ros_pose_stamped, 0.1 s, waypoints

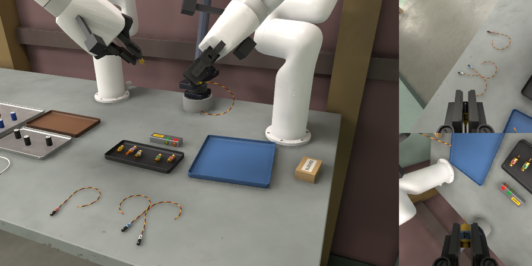R 383 57 285, -55 44 -71, 37 -63 -68, 11. L 382 223 267, 73 -32 -61, -64 -64 -42, 5. Camera 958 560 473, -77 -45 -46, -50 87 -2
right_pose: {position: {x: 0.3829, y: 0.0571, z: 0.2851}, orientation: {x: -0.880, y: -0.285, z: 0.208, w: 0.318}}
right_gripper: {position: 0.0108}
left_pose: {position: {x: 0.3816, y: 0.2227, z: 0.2666}, orientation: {x: -0.792, y: 0.420, z: -0.443, w: 0.032}}
left_gripper: {position: 0.0053}

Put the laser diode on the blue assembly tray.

right_pose: {position: {x: 0.4198, y: 0.0565, z: 0.2501}, orientation: {x: -0.806, y: -0.327, z: 0.209, w: 0.447}}
right_gripper: {position: 0.0000}
left_pose: {position: {x: 0.4054, y: 0.1825, z: 0.2348}, orientation: {x: -0.764, y: 0.511, z: -0.390, w: -0.051}}
left_gripper: {position: 0.0000}
